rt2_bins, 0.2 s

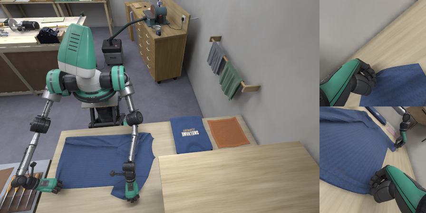R 599 -237 15, 1 0 -100, 1 100 0, 0, tips 16 46 120, 21 58 124, 4 56 124, -12 56 122, -28 58 109. L 709 228 14, 2 0 -100, -100 0 -2, 0, tips 17 -47 119, 21 -61 124, 4 -58 123, -13 -58 122, -28 -59 109. Base. Camera 929 358 1126, -63 10 -77, 13 99 2

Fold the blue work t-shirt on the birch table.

0 128 129 128 128 128 128 255 128 129 127 128 127 127 128 127 127 128 128 128 128 127 128 127 128 127 128 128 128 255 128 127 127 128 129 128 128 129 128 128 129 128 128 129 128 128 128 128
